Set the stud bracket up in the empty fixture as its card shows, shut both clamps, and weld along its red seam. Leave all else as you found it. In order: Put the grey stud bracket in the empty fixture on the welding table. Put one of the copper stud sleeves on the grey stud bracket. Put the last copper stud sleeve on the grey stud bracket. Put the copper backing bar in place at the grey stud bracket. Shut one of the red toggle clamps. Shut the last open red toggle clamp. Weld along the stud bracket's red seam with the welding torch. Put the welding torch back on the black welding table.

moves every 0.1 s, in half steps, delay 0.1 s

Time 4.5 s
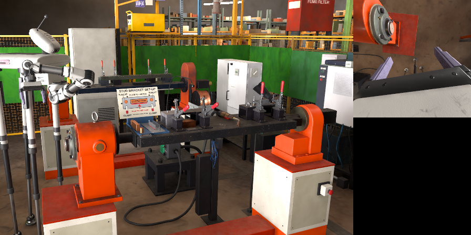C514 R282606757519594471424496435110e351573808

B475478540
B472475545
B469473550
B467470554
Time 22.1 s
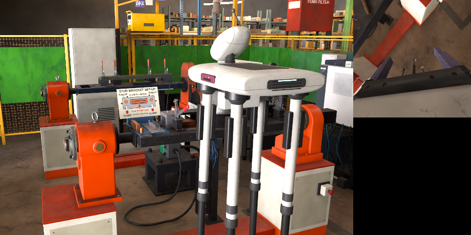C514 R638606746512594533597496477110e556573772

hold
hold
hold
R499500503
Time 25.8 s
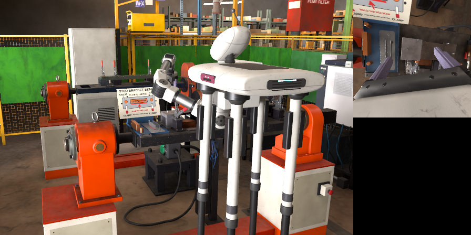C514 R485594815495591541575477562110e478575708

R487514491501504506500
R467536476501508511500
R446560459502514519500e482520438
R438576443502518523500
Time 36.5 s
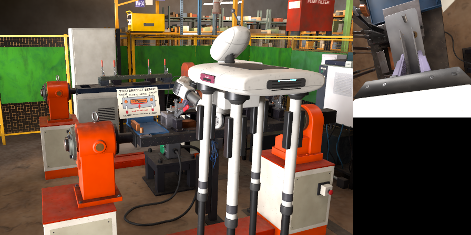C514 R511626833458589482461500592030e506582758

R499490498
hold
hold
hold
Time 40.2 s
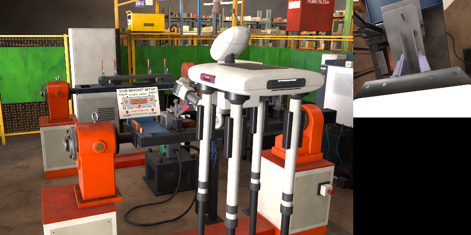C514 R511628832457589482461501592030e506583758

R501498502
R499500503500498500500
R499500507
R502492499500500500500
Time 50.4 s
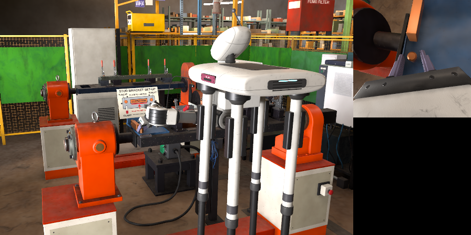C514 R442653775455574549574500568042e476602657

R494512505501500497460
hold
R501512511501502497470
hold
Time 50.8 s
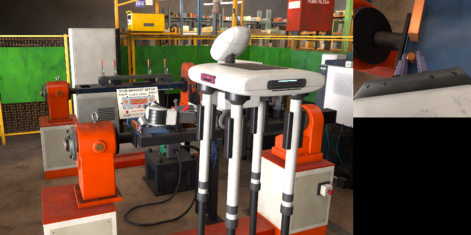C514 R441653775454574549573500568022e476602656

hold
R502508504
hold
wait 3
R502484504
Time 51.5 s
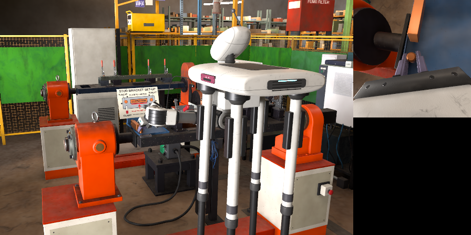C514 R441653775454574549573500568021e476602657

R503460505501502497500e504470500
R502434508500506500500
R506422513501512502500
R512422530500522500500
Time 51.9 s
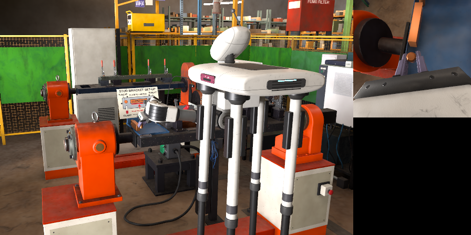C514 R441644777457574551576499565021e477597657

R518426543500530500500
R520428548500536500500
R520430548502536499500
R523436549502536499500
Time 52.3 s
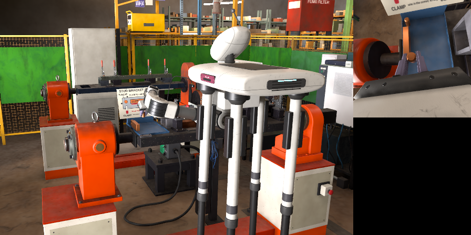C514 R445627786470575559589499546021e476592661

R527444547500536500500
R531454547501538502500
R536462545502538499500
R541474545502536499500
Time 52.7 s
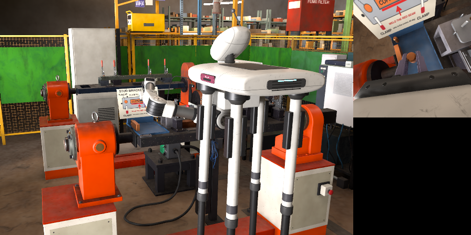C514 R452616796487574566598499520021e474592669

R544482546500536500500
R545488545500536500500
R547490544500536500500
R548490542500536500500
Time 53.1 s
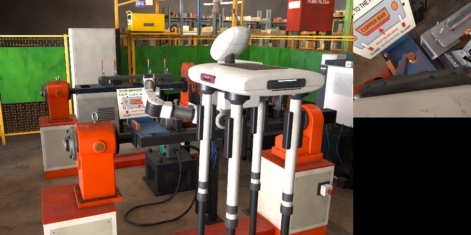C514 R461612806506574567600499492021e471596679

R548490542502538499500
R548490542502538499500
R546490542500536500500
R546490542500536500500
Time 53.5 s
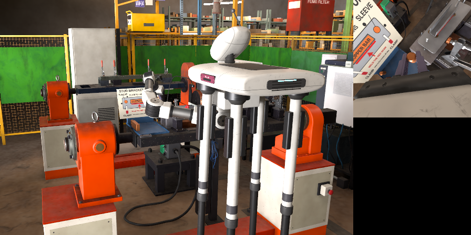C514 R472610815525574563594499465021e469599692

R548490542500536500500
R547490540500536500500
R547490540501536502500
R552492540500536500500
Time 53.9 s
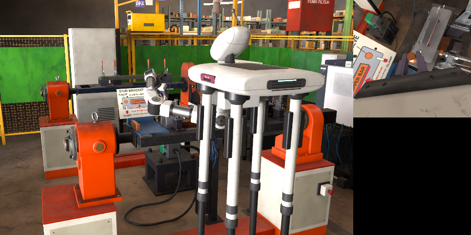C514 R482608824541574554580499440021e471600708

R561492540500536500500
R579496541500534500500
R593500538500532500500
R600504535500528500500
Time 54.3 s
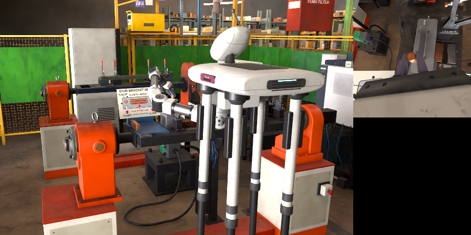C514 R497607832553574541562499421021e476599724

R601508532502526499500
R603508531502526499500
R600508530500524500500
R597510528500524500500
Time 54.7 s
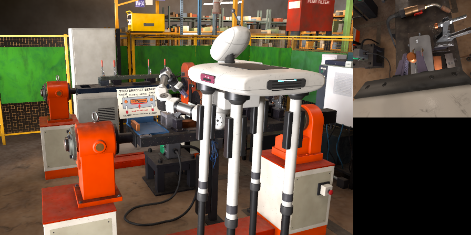C514 R519608839561574530545499410021e482600737

R589516525500522500500
R566532518500516500500
R539546508500508500500
R520546500
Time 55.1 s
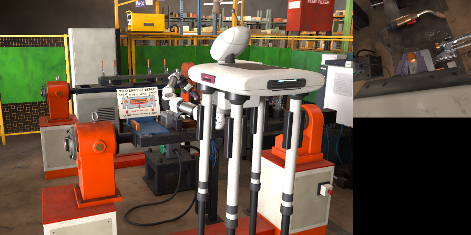C514 R536614844564574520532499405021e489601747

R507540497
R503524496
R502508499
hold
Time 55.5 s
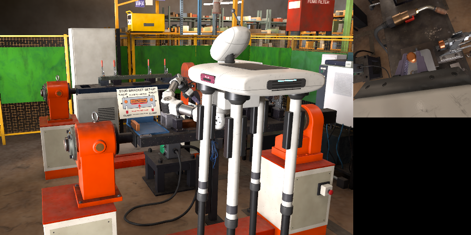C514 R538621844564574520531499405021e488606747

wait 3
R502500499502502499500
R504504498503504501500
R504508498503504501500
R502510499
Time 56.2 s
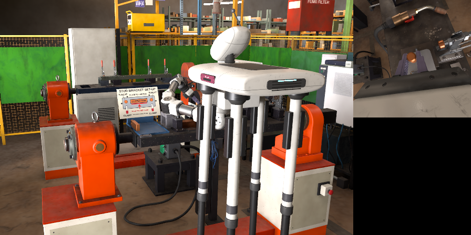C514 R538621844564574520530500405021e488607747

R500510500
R500512500
R502514499
R502510499
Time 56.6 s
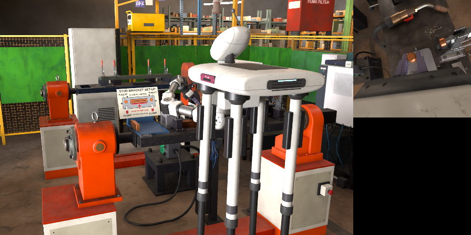C514 R538624844564574520529501404021e487608747

R502510499
R503512501
R503512501
R502510499
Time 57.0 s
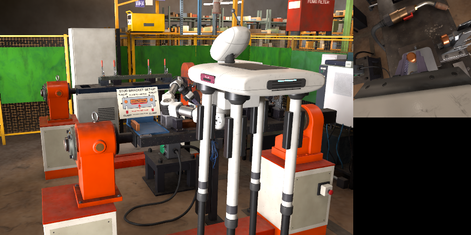C514 R538626844564574520529501404021e487610746

R502512499
R502512499
R502512499
R502508499
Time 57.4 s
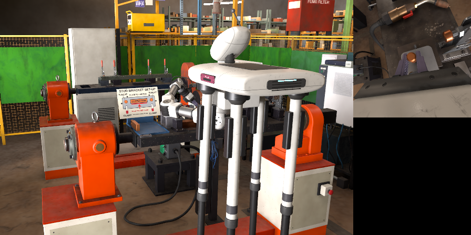C514 R538628844564574520529501404021e487611746

hold
hold
R500500500500500500500
hold
hold
hold
R500502500500500500518
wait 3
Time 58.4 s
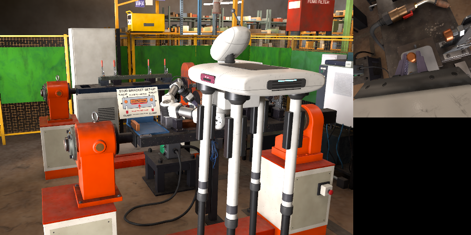C514 R538628844564574521529501404021e487611746

hold
hold
hold
hold
R493482499
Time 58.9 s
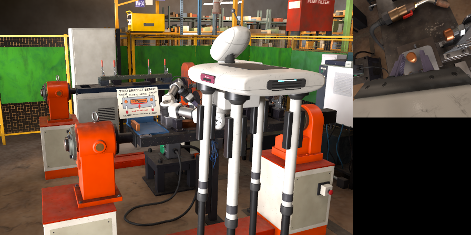C514 R538629844564574521529501404039e487611746

R484464494498500501500
R474450492498498501500
R464446493500494500500
R444446489499482498500
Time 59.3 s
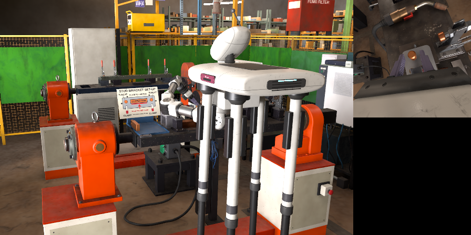C514 R535622843564574521530501405039e486608745

R427450486499472498500
R417456484500466500500
R416464486500464500505
R423476485500464500500
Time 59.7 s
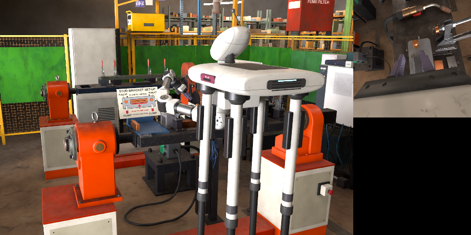C514 R518610839558574534550500413039e480601734

R428486487500464500504
R432494487500462500500
R437500488500462500500
R437504488500464500500
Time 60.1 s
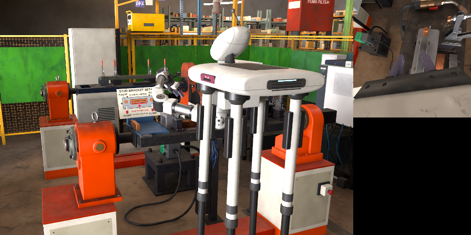C514 R504608837549574547570500428044e476599726

R436504486500464500503
R436502486500462500500
R436502486500462500505
R438504485500464500500
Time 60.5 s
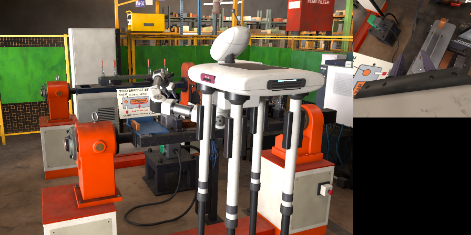C514 R490608834534574559587500450043e473598715

R438504485500464500500
R435502484500464500500
R435502484498462501504
R437502483498462501500
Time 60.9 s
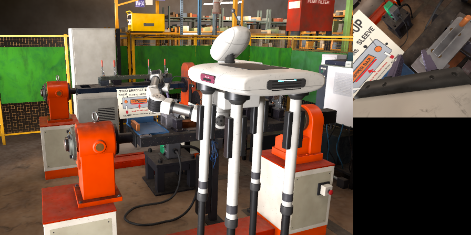C514 R477609831517573566597499476048e471595706

R437504483500464500500
R434504482500464500500
R434508482500462500500
R435518484500462500500
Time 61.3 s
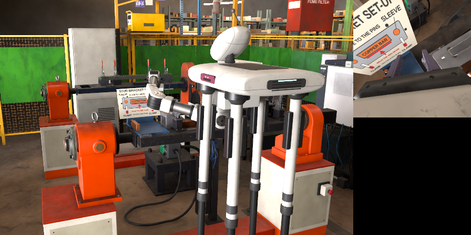C514 R463610827498574567600499504052e472590701

R435532484500464500506
R432548483500464500500
R431562484498462501500
R431572486498462501500
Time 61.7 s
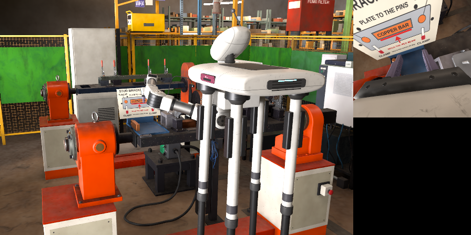C514 R446618823478574563594499535052e472589697

R431578486501464502506
R433580485501464502496
R439574487500466500500
R453558489498474501500
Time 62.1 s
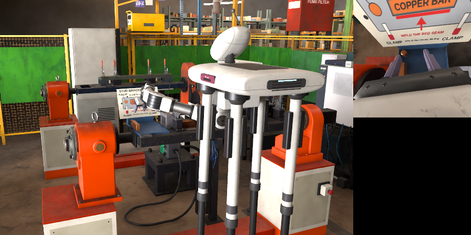C514 R433633820463574556583499556058e471591698

R467538491498482501507
R482518495
hold
hold
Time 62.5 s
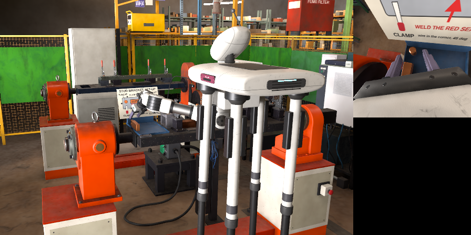C514 R425642819455574550574499567054e471595701

hold
hold
hold
R496516506500500500493
R493532512500500500488
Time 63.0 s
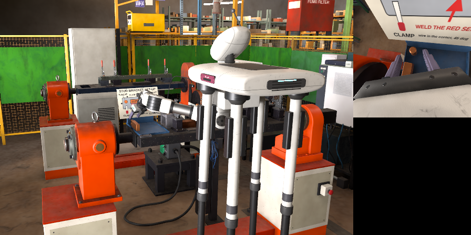C514 R425642819455574550574499567055e471595701

R488538517
R486534518500500500491
R488530517
R487526515
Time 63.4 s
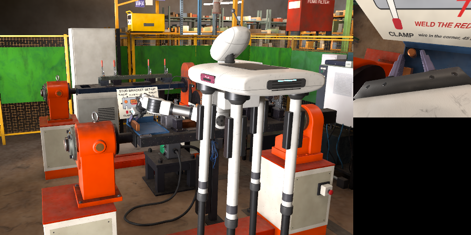C514 R423649822456575550574499567042e470599705

R489526514
R490522511
R491520509501498502460
R491520509500498500500
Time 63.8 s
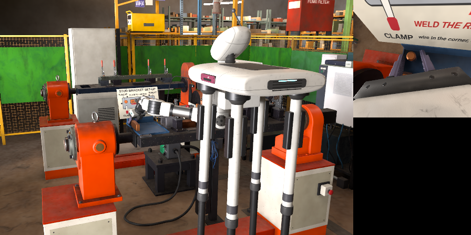C514 R421652824456574550574499567042e471602708

hold
hold
hold
hold
R495488504
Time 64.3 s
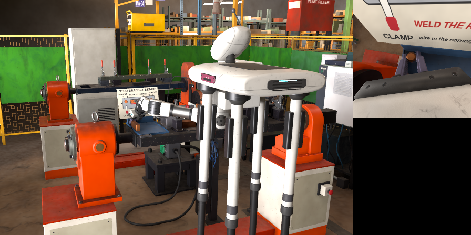C514 R421653825455574550574499567021e471603709

R495464504500500500500
R500432504503504501500
R509408505505510502500
R525408502503520501500
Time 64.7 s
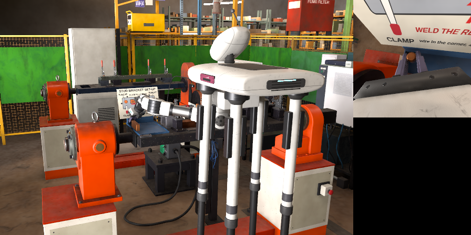C514 R420648825457575550575500566021e471600709

R535424499501532502500
R539428497502536499500
R542428496502536499500
R543434498500538500500
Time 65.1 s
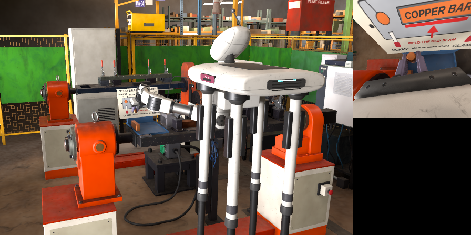C514 R428628825469574560588499547021e471593702

R544442499500538500500
R544452499499536498500
R545462501499536498500
R546474505502538499500
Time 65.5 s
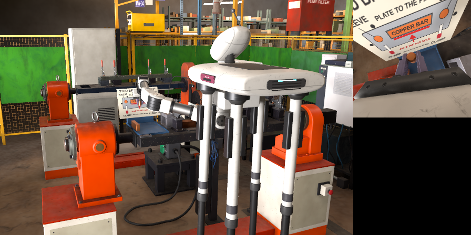C514 R438616824487574566598499520021e471593701

R548482504502538499500
R548486504500536500500
R548488504500536500500
R548490504499536498500
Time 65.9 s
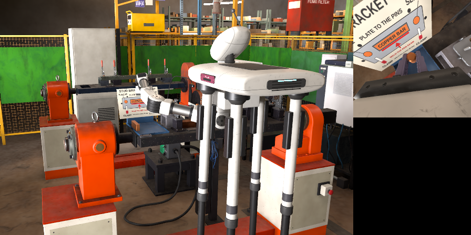C514 R447613825503574567600499496021e471596703

R550492503499536498500
R547492502500536500500
R547488502500536500500
R549488501500538500500
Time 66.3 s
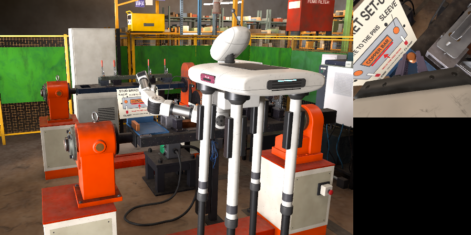C514 R458611826521574564595499469021e471598707

R549490501500538500500
R547490502499536498500
R547490500499536498500
R547490500500536500500
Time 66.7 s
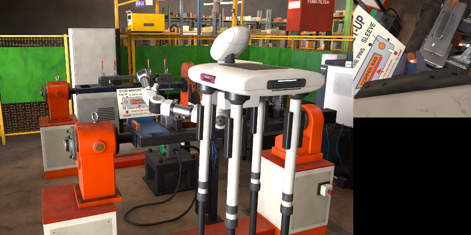C514 R468608826538574555583499444021e472599714

R547492500500536500500
R545496501500536500500
R542500500500536500500
R542504500500536500500
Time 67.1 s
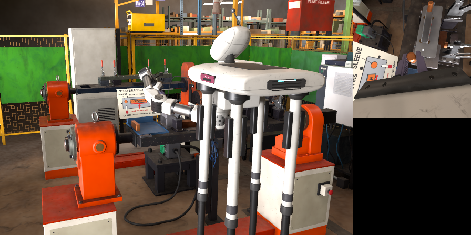C514 R479607826553574541562499421021e476599724

R540508501499536498500
R538512502499536498500
R536518501500534500500
R530532499500524500500
